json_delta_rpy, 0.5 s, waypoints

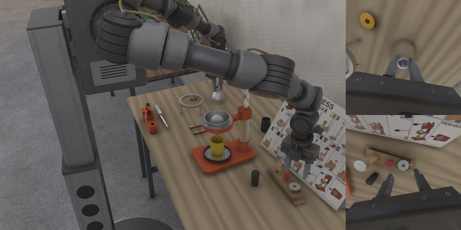R 589 -261 119, 0 0 -100, 57 -82 0, 52. L 560 463 66, 0 0 -100, 97 25 0, 28. Base. Camera 24 -1080 973, 16 82 -54, 97 -23 -6

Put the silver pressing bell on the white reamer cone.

{"right": {"position": {"x": 0.0, "y": -0.2, "z": 0.1}}, "left": {"position": {"x": -0.1, "y": -0.4, "z": 29.0}, "rotation": {"roll": 0.0, "pitch": -0.2, "yaw": 0.0}, "grip": 0.00}, "base": {"forward": -0.1, "left": 0.0, "turn_left": 0.0}}
